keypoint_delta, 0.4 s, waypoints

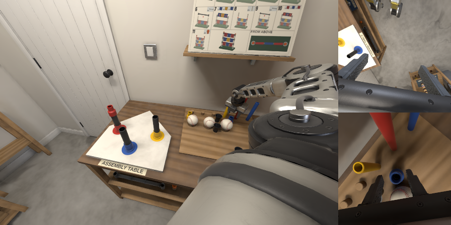R 427 488 566, 27 93 24, 66 0 -75, 49. L -302 16 -22, 0 100 0, -73 0 -68, 110. Base. Head -43 40. Camera 586, 0 64 77, 100 0 0

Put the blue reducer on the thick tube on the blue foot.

R499536500500501499500500499 L500500500 B500500500 E500500
